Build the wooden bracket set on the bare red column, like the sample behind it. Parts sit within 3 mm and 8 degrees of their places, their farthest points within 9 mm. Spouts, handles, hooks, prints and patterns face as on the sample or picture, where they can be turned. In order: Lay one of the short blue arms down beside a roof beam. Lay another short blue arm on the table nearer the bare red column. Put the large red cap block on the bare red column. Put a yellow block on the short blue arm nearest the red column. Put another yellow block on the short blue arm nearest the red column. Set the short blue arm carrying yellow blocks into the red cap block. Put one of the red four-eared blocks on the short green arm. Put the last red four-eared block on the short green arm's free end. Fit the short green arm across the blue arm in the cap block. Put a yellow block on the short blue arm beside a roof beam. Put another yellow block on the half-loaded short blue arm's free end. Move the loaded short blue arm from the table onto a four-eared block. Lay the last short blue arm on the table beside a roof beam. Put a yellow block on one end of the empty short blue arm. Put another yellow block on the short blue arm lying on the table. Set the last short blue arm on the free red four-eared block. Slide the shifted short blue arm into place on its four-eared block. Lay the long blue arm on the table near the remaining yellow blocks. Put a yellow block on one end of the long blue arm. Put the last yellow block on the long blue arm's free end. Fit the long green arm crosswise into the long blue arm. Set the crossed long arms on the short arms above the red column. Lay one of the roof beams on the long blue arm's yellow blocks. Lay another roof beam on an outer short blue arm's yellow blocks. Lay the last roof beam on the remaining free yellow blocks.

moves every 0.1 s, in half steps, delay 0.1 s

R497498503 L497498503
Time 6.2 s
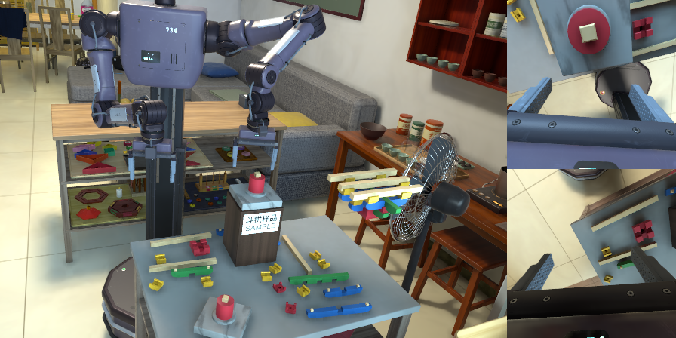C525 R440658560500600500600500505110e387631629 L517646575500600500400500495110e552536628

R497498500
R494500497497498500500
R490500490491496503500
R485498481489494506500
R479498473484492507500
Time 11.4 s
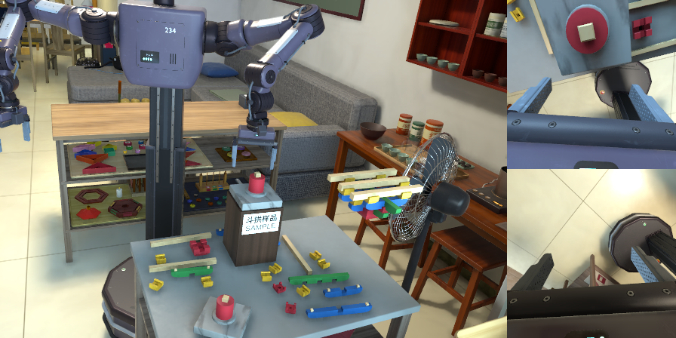C525 R311661610500600500535500594110e303552672 L517646575500600500400500495110e552536627

hold
R500482503
R500464503
R503464503
R503472503
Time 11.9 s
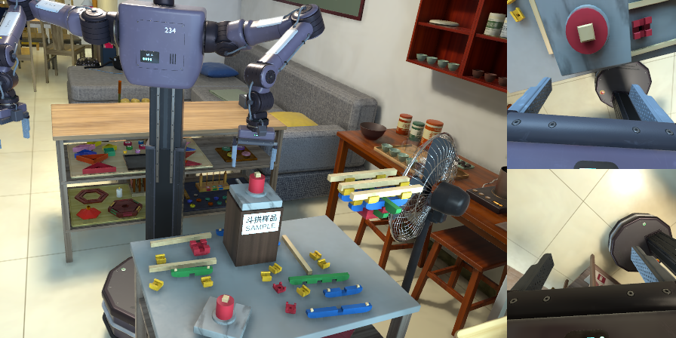C525 R311658610500600500535500594110e303551674 L517646575500600500400500495110e552536627

R501484501
hold
hold
hold
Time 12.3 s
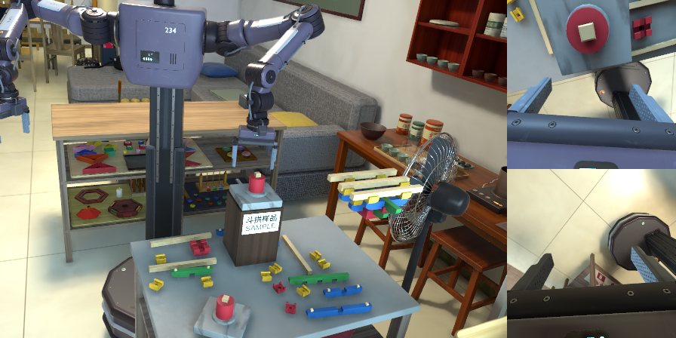C525 R311654610500600500535500594110e304550675 L517646575500600500400500495110e552536627

R500498503
B500500504
B499501510
B499503518
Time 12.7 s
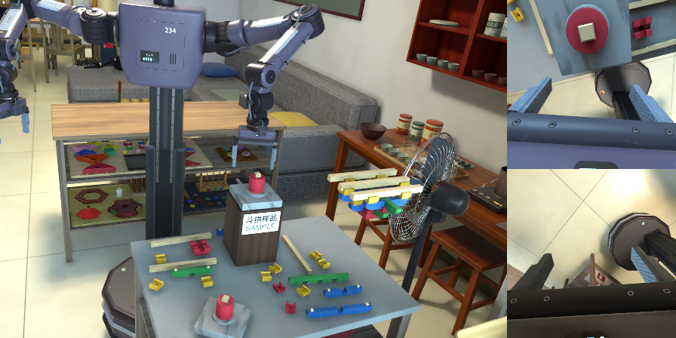C525 R311654610500600500535500594110e304550675 L517646575500600500400500495110e552536628

B499504526
B498504533
B498505539
B498506545
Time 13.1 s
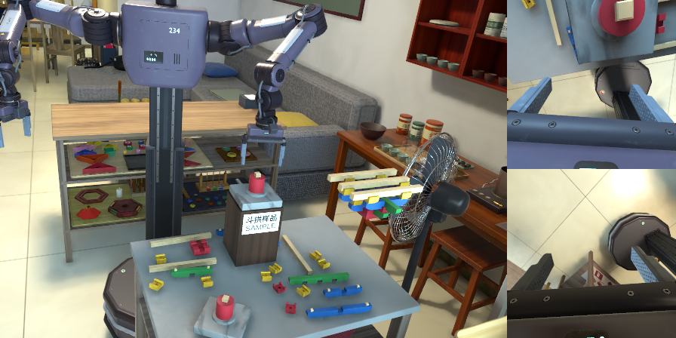C525 R318654602500600500527500596110e305550666 L526646583500600500401500487110e556536638

B497506551
B496507557
B496508562
B496508567
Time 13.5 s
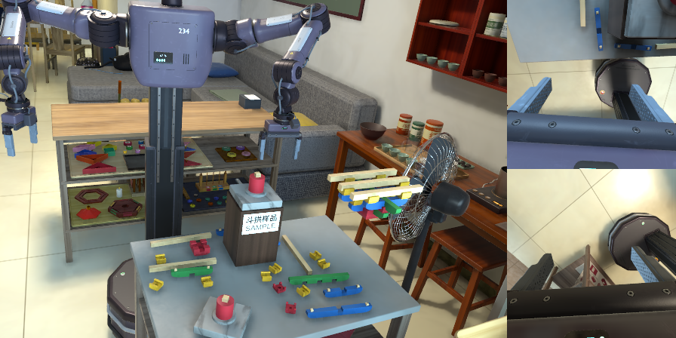C525 R332654586500600500512500599110e310550648 L541646601500600500404500472110e563536660

B496508571
B496509573
B496510576
B495510579
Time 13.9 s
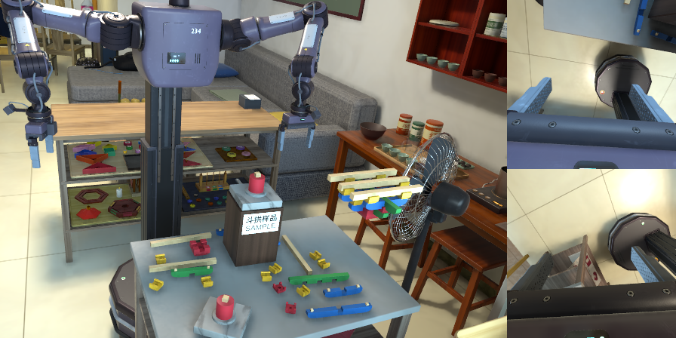C525 R357654569500600500490500600110e322550625 L557646629500600500412500452110e565536691

B495510581
B495510581
B495510581
B495510580
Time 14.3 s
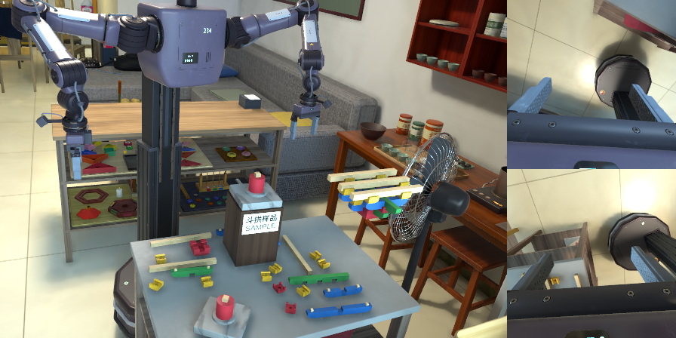C525 R389654557500600500466500594110e341550602 L568646664500600500427500431110e560536727

B495510580
B495509577
B496509575
B496509572
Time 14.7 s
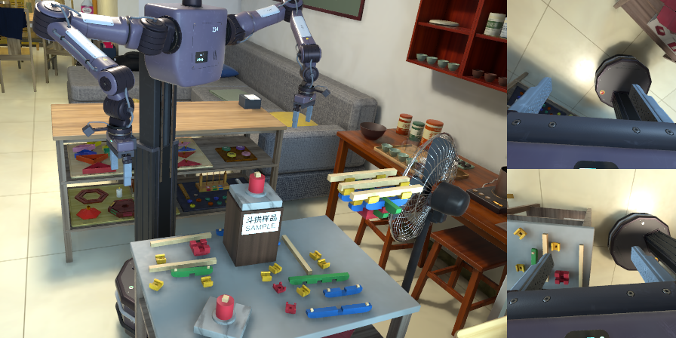C525 R422654553500600500444500583110e364550585 L569646701500600500446500416110e546536760

B496509568
B496508563
B497507558
B497506553
